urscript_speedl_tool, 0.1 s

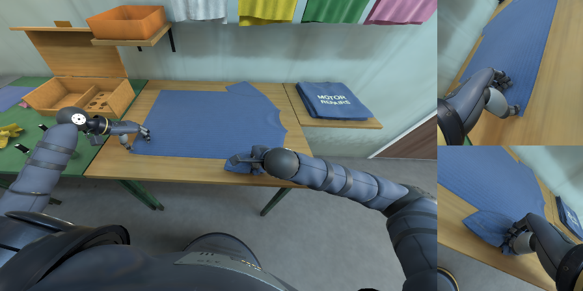R 133 480 283, 0 100 1, 6 -1 100, 0, tips 16 45 122, 21 57 126, 5 53 124, -12 49 122, -28 52 109. L -336 480 391, 1 100 2, -75 2 -67, 50, tips 15 -14 124, 21 -79 125, 4 -79 125, -13 -79 122, -28 -81 110. Base. Head 12 52. Camera 1296, 0 78 62, 100 0 0

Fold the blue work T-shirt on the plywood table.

speedl(in_tool([0.000, 0.000, 0.000, 0.00, 0.00, 0.00]), a=5) # right
rq_move(255) # right
set_thumb([0.000, 0.000, 0.000]) # right
set_index([0.000, 0.000, 0.000]) # right
set_middle([0.000, 0.000, 0.000]) # right
set_ring([0.000, 0.000, 0.000]) # right
set_little([0.000, 0.000, 0.000]) # right
speedl(in_tool([0.001, -0.006, 0.000, 0.00, 0.00, 0.00]), a=5) # left
rq_move(183) # left
set_thumb([0.019, -0.126, -0.030]) # left
set_index([0.000, 0.070, -0.010]) # left
set_middle([0.000, 0.040, -0.010]) # left
set_ring([0.000, 0.000, 0.000]) # left
set_little([0.000, 0.000, 0.000]) # left
set_base([0.000, 0.000, 0.00])
set_head([0.00, 0.00])
